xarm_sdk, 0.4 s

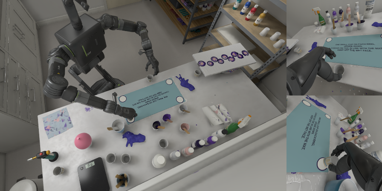R 587 -197 99, 1 0 -100, 79 61 0, 29, tips 15 23 125, 24 67 125, 6 68 125, -10 42 58, -22 42 52. L 495 197 123, 0 -34 -94, -100 1 0, 64, tips 15 -7 124, 24 -86 125, 7 -86 125, -10 -40 66, -21 -39 59. Base. Camera 879 -427 1097, -28 37 -89, 80 59 0
right.set_servo_cartesian([587.4, -196.7, 99.1, 179.7, 0.1, 127.7])
right.set_gripper_position(259)
right.move_thumb(15.3, 22.9, 124.6)
right.move_index(23.8, 66.5, 124.9)
right.move_middle(5.9, 67.7, 125.1)
right.move_ring(-10.1, 42.0, 57.7)
right.move_little(-21.9, 41.6, 52.2)
left.set_servo_cartesian([495.2, 196.6, 123.4, -179.9, -20.0, -90.4])
left.set_gripper_position(566)
left.move_thumb(15.3, -7.1, 124.2)
left.move_index(24.0, -86.0, 124.9)
left.move_middle(6.6, -86.1, 124.8)
left.move_ring(-9.8, -40.4, 65.9)
left.move_little(-21.3, -38.5, 59.1)
base.move(0.0, 0.0, 0.0)

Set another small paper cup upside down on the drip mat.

right.set_servo_cartesian([587.7, -195.6, 61.0, 179.8, 0.1, 127.7])
right.set_gripper_position(128)
right.move_thumb(15.3, 30.3, 123.4)
right.move_index(23.5, 64.4, 125.3)
right.move_middle(6.0, 64.0, 124.2)
right.move_little(-21.5, 41.7, 52.1)
left.set_servo_cartesian([494.4, 194.2, 65.3, -180.0, -20.0, -90.4])
left.set_gripper_position(570)
left.move_thumb(15.4, -6.9, 124.2)
left.move_index(24.0, -86.2, 124.9)
left.move_middle(6.5, -86.3, 124.8)
left.move_ring(-9.9, -40.4, 66.0)
left.move_little(-20.6, -38.6, 58.3)
